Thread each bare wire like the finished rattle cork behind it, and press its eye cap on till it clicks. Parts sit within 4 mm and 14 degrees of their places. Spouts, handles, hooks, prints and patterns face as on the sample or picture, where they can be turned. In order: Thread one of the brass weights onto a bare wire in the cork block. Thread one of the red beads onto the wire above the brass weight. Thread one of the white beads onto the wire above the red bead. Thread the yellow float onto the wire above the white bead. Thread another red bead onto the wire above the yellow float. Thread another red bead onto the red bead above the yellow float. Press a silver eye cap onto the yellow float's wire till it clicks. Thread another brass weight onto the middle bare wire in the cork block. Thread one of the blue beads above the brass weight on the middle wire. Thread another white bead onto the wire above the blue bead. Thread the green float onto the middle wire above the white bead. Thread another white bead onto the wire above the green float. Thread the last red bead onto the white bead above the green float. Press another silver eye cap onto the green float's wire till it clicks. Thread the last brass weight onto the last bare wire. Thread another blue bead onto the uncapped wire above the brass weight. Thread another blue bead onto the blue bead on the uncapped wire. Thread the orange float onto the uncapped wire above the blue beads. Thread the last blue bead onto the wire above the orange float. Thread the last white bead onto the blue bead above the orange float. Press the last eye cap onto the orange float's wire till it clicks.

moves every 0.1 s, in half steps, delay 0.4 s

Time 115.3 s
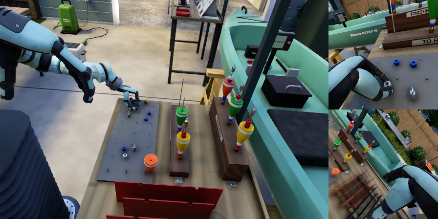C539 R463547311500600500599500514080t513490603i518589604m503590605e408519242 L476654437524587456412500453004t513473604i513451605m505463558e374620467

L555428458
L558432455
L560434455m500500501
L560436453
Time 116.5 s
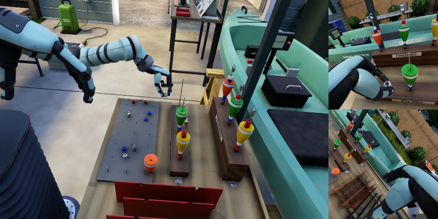C539 R464547311500600500599500514080t513490603i518589604m503590605e408519241 L510615412523587456412500453004t513473604i513450605m505463556e417605451

hold
Lt501490497m500500499
hold
hold
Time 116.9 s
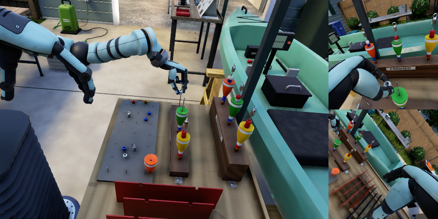C539 R464547311500600500599500514080t513490603i518589604m503590605e408519241 L521606404523587456412500453004t513473604i513451605m505463554e427596441

hold
L498498502
hold
hold
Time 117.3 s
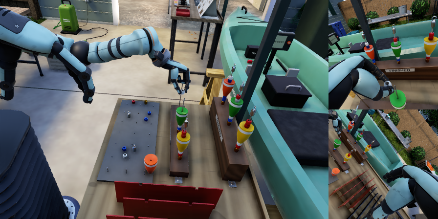C539 R463547311500600500599500514080t513490603i518589604m503590605e408519241 L522605403523587456412500453004t513473604i514451605m505462553e428595441

L496496503
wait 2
L506500487
L513504478
L508506483
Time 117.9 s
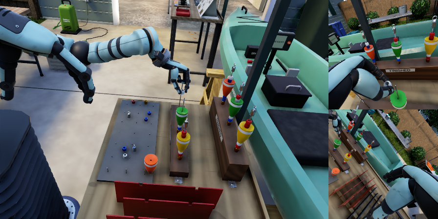C539 R464547311500600500599500514080t513490603i518589604m503590605e408519241 L522605404524587456412500453004t513473604i514451605m505462553e428595441

L501504494
L498508500
L496514503
L496526503
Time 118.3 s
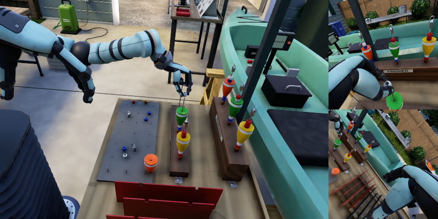C539 R464547311500600500599500514080t513490603i518589604m503590605e408519241 L524606401523587456412500453004t513473604i514451605m505462553e429595439

L496538501
L498546500
L498548502
L496538503e494510501
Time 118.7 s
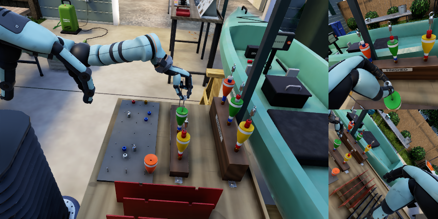C539 R463547311500600500599500514080t513490603i518589604m503590605e408519241 L524609400524587456412500453004t513473604i514451605m505462553e428596438

L496522501
hold
L498500500
hold
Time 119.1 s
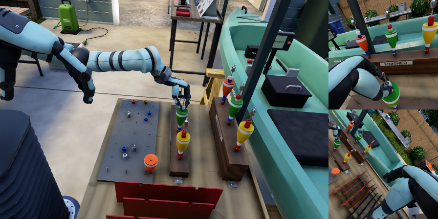C539 R464547311500600500599500514080t513490603i518589604m503590605e408519241 L524620400523587456412500453004t513473604i514451605m505462553e426600437

hold
L496498503t502493498i501507498
L497498505t500497499i500502499
Lt500501500i500499500
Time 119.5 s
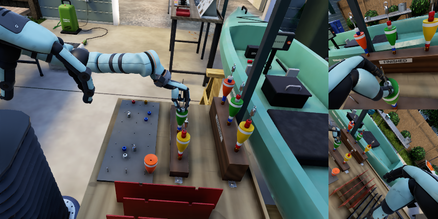C539 R463547311500600500599500514080t513490603i518589604m503590605e408519241 L524622400524587456412500453004t513473604i514451605m505462553e426601438

L496496503i500499500
L494496503t500502500i500498500
L495494505t500503500i500498500
L491492509t499507500i500493500m500500501
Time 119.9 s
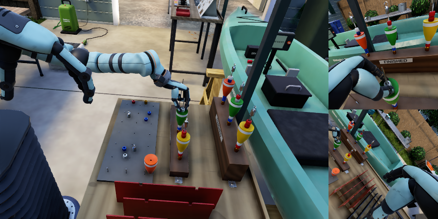C539 R463547311500600500599500514080t513490603i518589604m503590605e408519241 L524622400524587456412500453005t514473604i514450605m505462553e426601438

L484490514t499511500i500488500m500501505
L469494523t499509500i499490500m500502506
L454500535i499493500m500501506
L442510549m500500505
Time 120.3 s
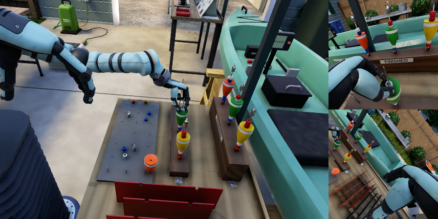C539 R464547311500600500599500514080t513490603i518589604m503590605e408519241 L524622401524587456412500453009t514476604i514448605m505462553e425601439

L430520560
L427526567m500500502
L427530569
L429532569m500500501
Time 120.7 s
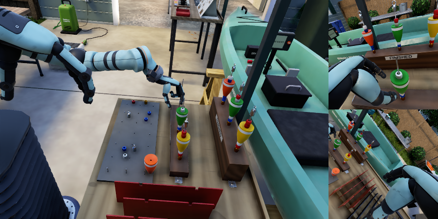C539 R464547311500600500599500514080t513490603i518589604m503590605e408519241 L516622408524587456412500453023t513485604i513436605m505464559e421604445

L429534571
L431534570
L433534570
L433538572
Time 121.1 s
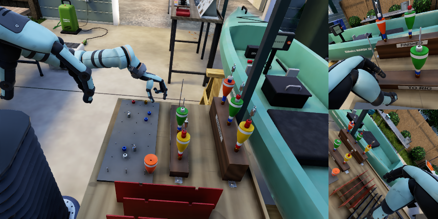C539 R463547311500600500599500514080t513490603i518589604m503590605e408519241 L500629422524587456412500453024t513486604i513436605m505464562e405611458

L435538570
L439538567
L444538560
L458534546
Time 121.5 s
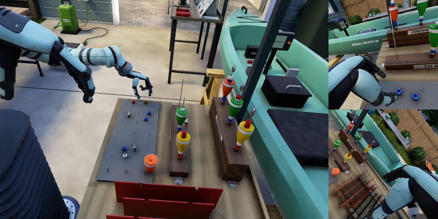C539 R463547311500600500599500514080t513490603i518589604m503590605e408519241 L486637438524587456412500453024t513486604i513436605m505464562e387613469

L472528530
L486516514
hold
hold
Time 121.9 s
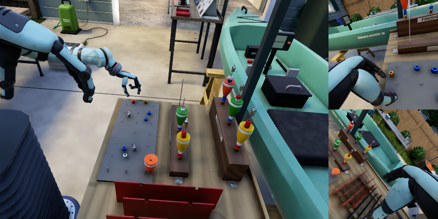C539 R463547311500600500599500514080t513490603i518589604m503590605e408519241 L473646452524587456412500453024t513486604i513436605m505464562e370612475

hold
L498496498
hold
L498496498
hold
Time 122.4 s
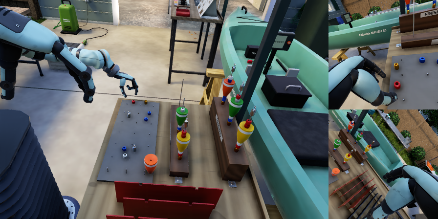C539 R464547311500600500599500514080t513490603i518589604m503590605e408519242 L471649455524587456412500453024t513486604i513436605m505464562e366611476

hold
L508508489t500497500i500502500
L517520479t500495500i500504500
L516522482i500504500
L510518486t500496500i500504500
L505512493t500496500i500504500
L499506496i500504500
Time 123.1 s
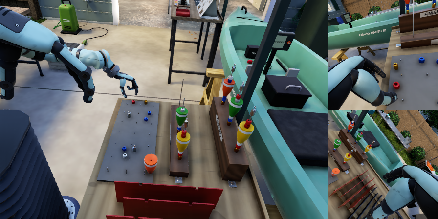C539 R463547311500600500599500514080t513490603i518589604m503590605e408519242 L471649455524587456412500453024t513486604i513436605m505464562e367612475

L498502498t500497500i500504500
Lt500497500i500504500
Lt500496500i500504500
Lt500496500i500504500
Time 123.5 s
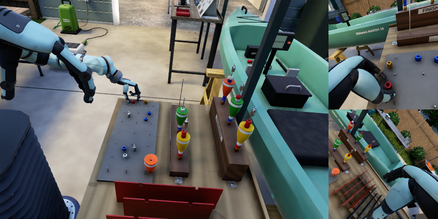C539 R464547311500600500599500514080t513490603i518589604m503590605e408519242 L474655451523587456412500453016t513480604i513441605m505464562e370616472

Lt500496500i500504500
Lt500496500i500504500
Lt500496500i501504500
Lt500499500i500501500
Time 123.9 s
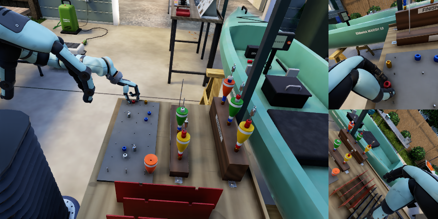C539 R463547311500600500599500514080t513490603i518589604m503590605e408519241 L474655451524587456412500453010t513477604i513445605m505464562e370616472

L498496500t500496498i501505498m500500499
L500490500t500492497i501509497m500500497
L502480498t501490497i502510497
L508464489t501490497m500500497
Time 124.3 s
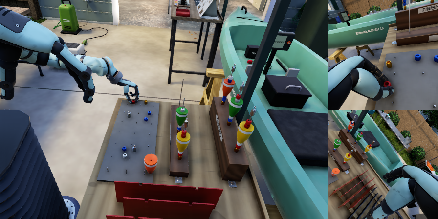C539 R463547311500600500599500514080t513490603i518589604m503590605e408519241 L474655451524587456412500453005t513473605i513449606m505464562e370616472

L519450477i501509497m500500497
L533438465
L546430451m500500497
L555428444
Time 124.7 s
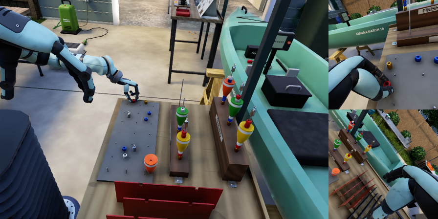C539 R463547311500600500599500514080t513490603i518589604m503590605e408519241 L474654451523587456412500453004t513473604i513450605m505463561e370615472

L558430439
L560434437t502490497m500500498
L562436437
L562438437
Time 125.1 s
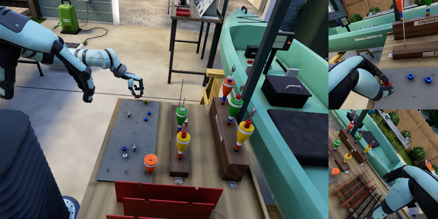C539 R463547311500600500599500514080t513490603i518589604m503590605e408519242 L480643445524587456412500453003t513472604i513450605m506463557e379613471

L561438435m500499498
L561440435
L563442434
L562444437
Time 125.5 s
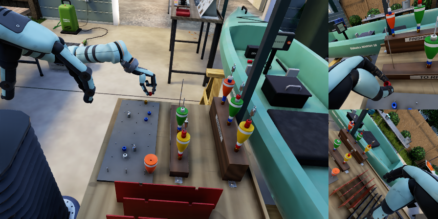C539 R464547311500600500599500514080t513490603i518589604m503590605e408519241 L496627430523587456412500453003t513472604i513450605m506463555e398610465

L558448439
L547456449
L535466463
L518480481
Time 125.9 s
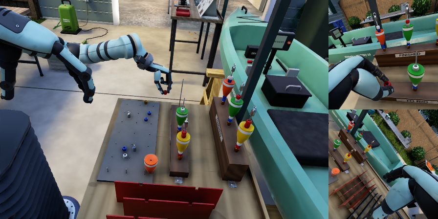C539 R464547311500600500599500514080t513490603i518589604m503590605e408519241 L510615415523587456412500453004t513472604i513450605m506462553e416603454

hold
hold
hold
hold
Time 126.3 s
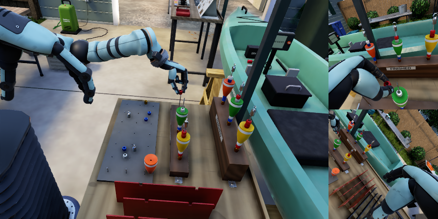C539 R464547311500600500599500514080t513490603i518589604m503590605e408519241 L521606404523587456412500453004t513472604i513450605m506462553e427595443

hold
hold
L496498503
hold
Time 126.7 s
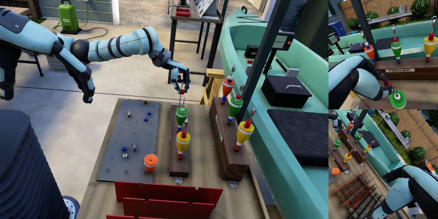C539 R463547311500600500599500514080t513490603i518589604m503590605e408519241 L522605403524587456412500453004t513472604i513450605m506462553e428594442

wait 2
L506498487
L513502476
L510504482
L501504494
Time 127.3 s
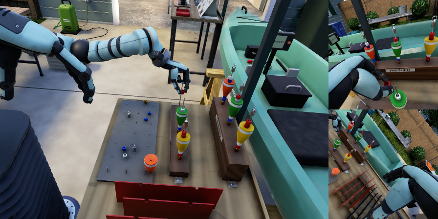C539 R463547311500600500599500514080t513490603i518589604m503590605e408519241 L522605403524587456412500453004t513472604i513450605m506462553e427594442

L496508503
L496514503
L496522503
L498530500
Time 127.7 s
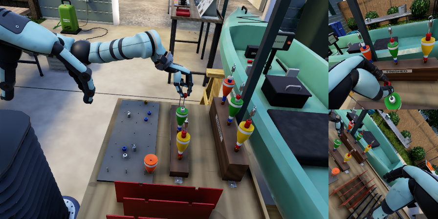C539 R464547311500600500599500514080t513490603i518589604m503590605e408519241 L524606400523587456412500453004t513472604i513450605m506462553e429594439

L498534500
L498536500
L496526501
L496516501
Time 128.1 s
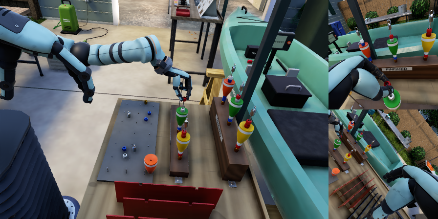C539 R463547311500600500599500514080t513490603i518589604m503590605e408519241 L524611400524587456412500453004t513472604i513450605m506462553e428595439

hold
hold
hold
hold
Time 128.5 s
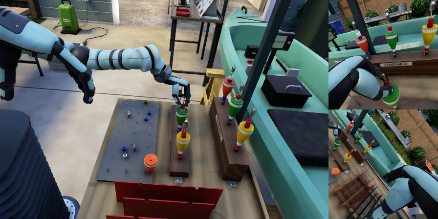C539 R464547311500600500599500514080t513490603i518589604m503590605e408519241 L524618400524587456412500453004t513472604i513450605m506462553e427599438

L496496503t501493498i501507497
L497496505t500498499i500503499
Lt500501500i500499500
Lt500501500i500499500
L496496503t500501500i500498500
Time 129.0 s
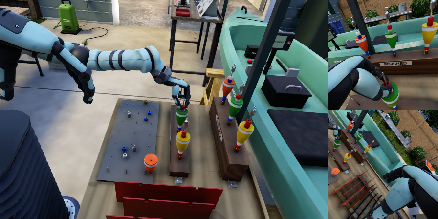C539 R464547311500600500599500514080t513490603i518589604m503590605e408519241 L524619400524587456412500453004t513472604i513450605m506462553e426599438

L495494505t500502500i500498500
L489492508t500506500i500493500m500500501
L483490508m500500502
L468494505502500502500i500495500m500502506e489506520
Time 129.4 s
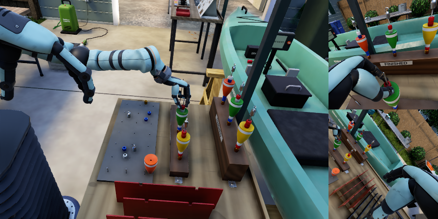C539 R464547311500600500599500514080t513490603i518589604m503590605e408519241 L524619400524587456412500453006t513474604i513449605m506462553e426599438

L449504497509500505500m500502506
L433516483515500508500i500499500m500501506
L423528473520500511500m500499504
L418538463524500515500
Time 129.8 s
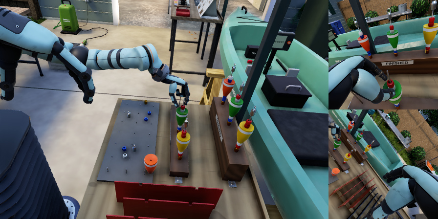C539 R464547311500600500599500514080t513490603i518589604m503590605e408519241 L522618402524587456412500453014t513479604i513443605m506462554e425600440

L418542461526500514500
L419546459526500514500
L419550459525500517500e488530471
L424552460525500517500
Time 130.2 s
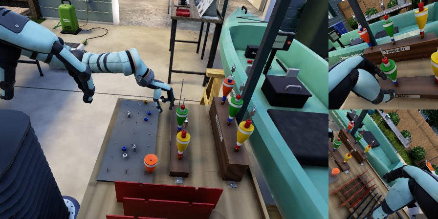C539 R463547311500600500599500514080t513490603i518589604m503590605e408519241 L507623398518593468412501453015t513480604i513441605m506464561e421605443

L432552465524500515500
L449546471520502511500
L467534478513502508500
L482518490507500505500
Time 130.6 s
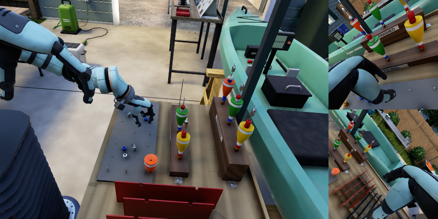C539 R464547311500600500599500514080t513490603i518589604m503590605e408519241 L489634390508599486412500452016t513480604i513441605m506463562e417613439

L493504497
hold
hold
L509510493t500498500i500502500
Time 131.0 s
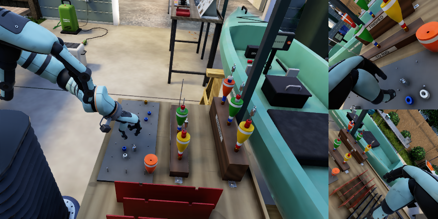C539 R463547310500600500599500514080t513490603i518589604m503590605e408519241 L479644384500600499412500453016t513480604i513441605m506463562e414619432

L520524483t500496500i500504500
L518526483
L510522488t500497500i500504500
L505514495t500497500i500504500
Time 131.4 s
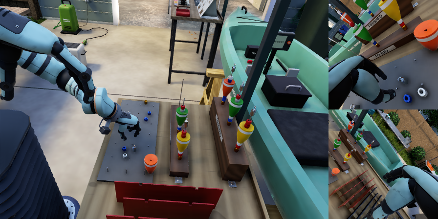C539 R463547311500600500599500514080t513490603i518589604m503590605e408519241 L479645384500600500412500453016t513480604i513441605m506463562e414619431

L502508500i500504500
Lt500497500i500504500
Lt500497500i500504500
Li500505500
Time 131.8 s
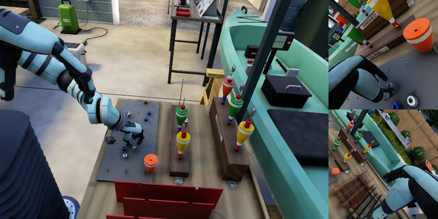C539 R464547310500600500599500514080t513490603i518589604m503590605e408519241 L483651380500600500412500453010t513476604i513445605m506463562e416618428

Lt500497500i501505500
Lt500497500i501505500
Lt500497501i501505500
Lt499497500
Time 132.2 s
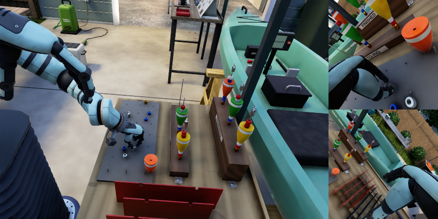C539 R463547311500600500599500514080t513490603i518589604m503590605e408519241 L483651380500600500412500453004t513473604i513450605m506463562e416618428

Lt499496500i500503499
Lt500497499i500503499
Lt501494498i501507498m500500499
Li501508497m500500497
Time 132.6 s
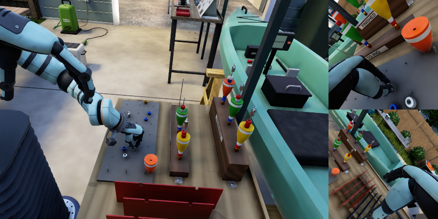C539 R464547311500600500599500514080t513490603i518589604m503590605e408519241 L483651380500600500412500453000t513470605i514455606m506463562e416618428

L498490502t500494498
L500480502t500493498m500500497
L505466505500502500500m500500497e513486504
L514452510502504500500t501493498e519478507
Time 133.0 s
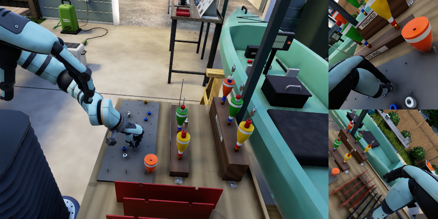C539 R464547311500600500599500514080t513490603i518589604m503590605e408519241 L483651380500600500412500453000t513468604i514457605m506463561e416618428

L529434518500508500500e526468510
L540422527500512500500i501506498m500500498e531458516
L551418533500514500500e533448520
L555420535500514500500e535442519
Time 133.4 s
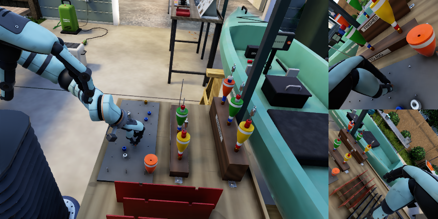C539 R463547311500600500599500514080t513490603i518589604m503590605e408519241 L485646381500600500411500454000t512469604i514458605m506463557e417617428

L560422538500514498500
L562424540500516498500
L562426540500516498500
L562430540500514498500
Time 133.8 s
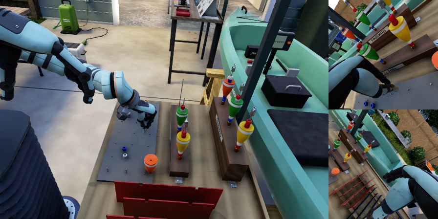C539 R464547311500600500599500514080t513490603i518589604m503590605e408519241 L495630387499600500407500462000t512468604i514458605m506463555e424608431

L564432539500514500500
L562436540500514500500
L549450533500512498500
L536464525499508496500
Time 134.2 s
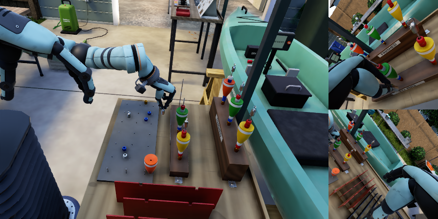C539 R464547311500600500599500514080t513490603i518589604m503590605e408520241 L507616394500600500404500472000t512469604i514458605m506463555e430595434

L518480514500504498500
hold
hold
hold
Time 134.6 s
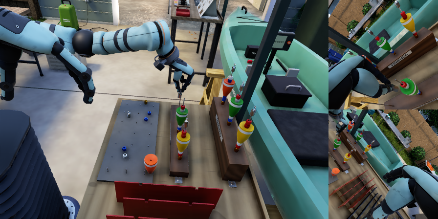C539 R464547311500600500599500514080t513490603i518589604m503590605e408520241 L522602402499600500401499483000t512469604i514458605m506463555e435581432

L505500489
L511502478
L506502483t503493498m500500499
L499504494
L496510501
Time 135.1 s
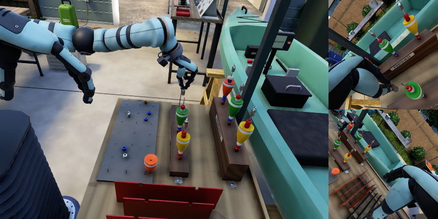C539 R463547311500600500599500514080t513490603i518589604m503590605e408520241 L524601403500600500401500484000t512469604i514458605m506463555e436579431

L494514503
L494512503
L494510501
L496516503
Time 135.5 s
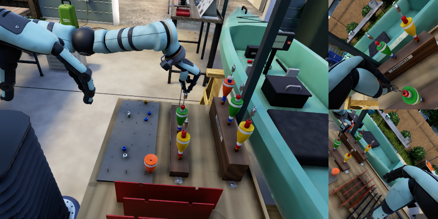C539 R464547310500600500599500514080t513490603i518589604m503590605e408520241 L526602400500600500401500484000t512469604i514458605m506463554e437578428

L501522504
L501524504
L503530506
L505532505t500493498
